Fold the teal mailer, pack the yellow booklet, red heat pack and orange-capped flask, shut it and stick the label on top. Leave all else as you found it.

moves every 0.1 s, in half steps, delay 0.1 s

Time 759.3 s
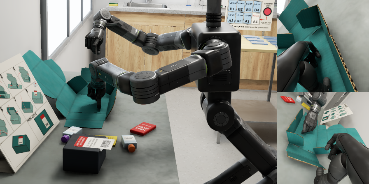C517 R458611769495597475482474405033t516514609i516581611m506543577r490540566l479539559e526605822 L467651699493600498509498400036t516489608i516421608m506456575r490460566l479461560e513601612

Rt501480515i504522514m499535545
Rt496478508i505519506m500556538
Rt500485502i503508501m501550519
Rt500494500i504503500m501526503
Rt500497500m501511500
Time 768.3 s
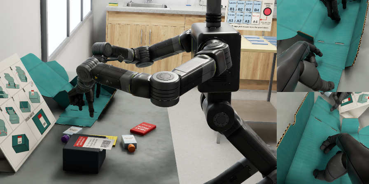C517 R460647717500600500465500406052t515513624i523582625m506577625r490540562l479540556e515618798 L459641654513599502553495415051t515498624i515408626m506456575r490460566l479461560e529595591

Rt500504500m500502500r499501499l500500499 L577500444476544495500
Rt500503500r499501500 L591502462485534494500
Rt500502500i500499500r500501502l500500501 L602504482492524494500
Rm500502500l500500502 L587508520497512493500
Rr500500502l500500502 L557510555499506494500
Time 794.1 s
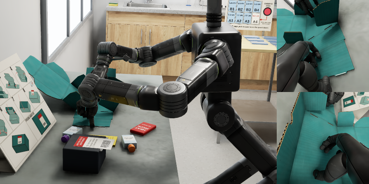C517 R466647722499600500467500406055t515512624i524582625m506580625r490540566l479539560e519619804 L464652649499600506519506402032t515486608i516422608m506456574r490460566l478461560e535603590

Ri500499500
L498502513
R502530504 L498502516t501495498
Rm500504502 L498496516
Rt503508501 L499484519
Rt503508500i499498501 L498470520
L497460525t501494497
Rt503509500 L499456529
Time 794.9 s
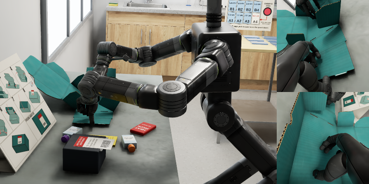C517 R466647723499600500467500406052t516513624i524579625m506580625r490540566l479539560e519619804 L464647650499600506519506402032t516486608i516422608m506456574r490460566l478461560e534602590

Rm501506502 L500456534t500494497
Ri500502500 L499460539t501494497
L497464545t501495497
Ri501503500 L498470538
Rt501505499i501504500 L499478512
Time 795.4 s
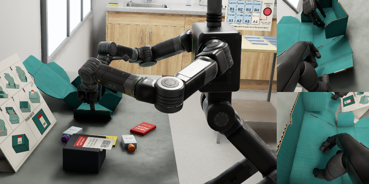C517 R466647723499600500467500406050t516515625i523578625m506580625r490540566l479539560e519619805 L464638655499600506519506402028t516482606i516422608m506456574r490460566l478461560e532600591

Rt501504499 L499494477t500499499e510490490
Rt500503500m500505501 L497518442t500503501e524494480
Rt500502500i500503500 L499536433t499505502
Rt499502500 L500530456
Rt499501500
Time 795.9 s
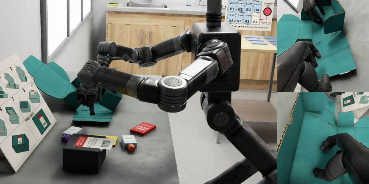C517 R466647723499600500467500406051t516515624i524580625m506581625r490540566l479539560e519619805 L464640647499600507519507402029t516483607i516422608m506456574r490460566l478461560e534598589

L497500500
Rt499501501i501504501
hold
Rt499500501i501505501m500505502 L499510502503500500500
L499522502504500501500
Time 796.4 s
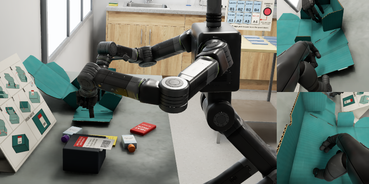C517 R466647723499600500466500406051t516515625i524579625m506581625r490540566l479539560e519619804 L464641646499600507519507402030t516484607i516422608m506456574r490460566l478461560e535599588

Rt498499500 L500540503509502501500
Ri501506500 L499550504510502503500
Rt498498500 L500544514509502501500
Ri501507500 L499524526
Rt498498500 L498486533510500503500
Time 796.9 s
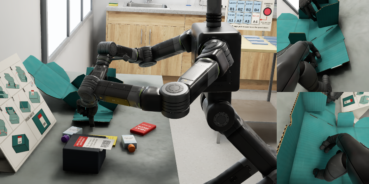C517 R466647722499600500466500406052t516514624i524582625m506580625r490540566l479539560e519619804 L464650648498599514517514402030t516484607i516422608m506456574r490460566l478461560e537603588

Ri500504500 L500454532522500503500
L500430532528500505500
Rt497498500i500502500 L498424533527500504500
Rt497498500 L500424542e493482500
Ri500501500 L498428550503500500500
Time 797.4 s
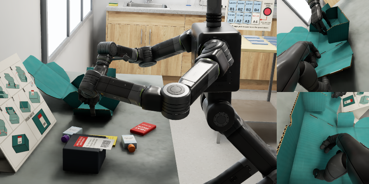C517 R466647722499600500466500406053t515513624i524583625m506580625r490540566l479539560e519619804 L464637656495595530516531406031t516485607i516422608m506456574r490460566l478461560e537604588

Rt497498500m501507501 L498432562487500498500
Ri500501500 L498440572478500497500
Ri500500501 L499450580471500496500t501500500
Rt497498501 L498462585467500494500
L498474589472500495500
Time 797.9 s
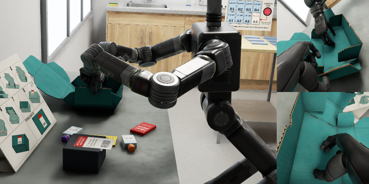C517 R466647722499600500466500406054t515513624i524582626m506582625r490540566l479539560e519619804 L464623672497599517517517403031t516485607i516422608m506456574r490460566l478461560e528597594

Ri500499500 L497484591478498497500e441470559
L498496582487498498500e454478551
Rm501503501 L498502565
Rt497498500 L498502516
Rm501502502 L498498462
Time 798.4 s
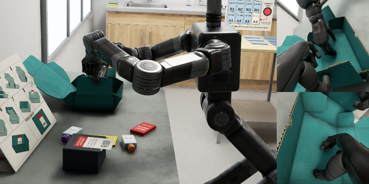C517 R466647722500600500466500406055t515513625i524582626m507583625r490540566l479539560e519619804 L464621690500600503518503402031t517485607i516422608m506456574r490460566l478461560e514591607

L499496418504500501500t499499500
Ri500498500m500501502 L500496404507500500500t499499499
Rm500501501 L499496401513500502500
L499494401518500503500e557508445
Rm500501501 L498478403522500503500e560502447
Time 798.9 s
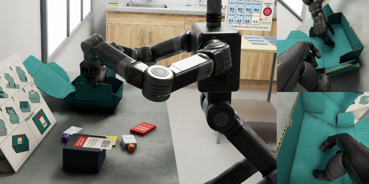C517 R466647722499600500466500406055t515512625i524581626m506582625r490540566l479539560e519619804 L464620667498599511518511402030t516484607i516422608m506456574r490460566l478461560e526593594

L498460403522500503500t500501500
Rt497499499i500499499m500500501 L498454417518500503500
L500462438513502502500
L499478467507502500500
Rt498500500 L498490489503500500500
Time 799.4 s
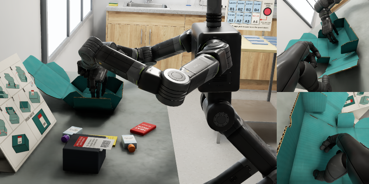C517 R466647722499600500467499406055t515511624i524580625m506582625r490540566l479539560e519619804 L464611650495597525517526405030t516484607i516422608m506456574r490460566l478461560e535592587

Rt498501501i500500501
Ri500501501m500499502
hold
hold
Rt498501500m501498501
L498500503
hold
Rm500497501
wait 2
Rt498502500i500502500 Lt500500501i500499501
Rm501496501 Lt501503506i500495508m500500508
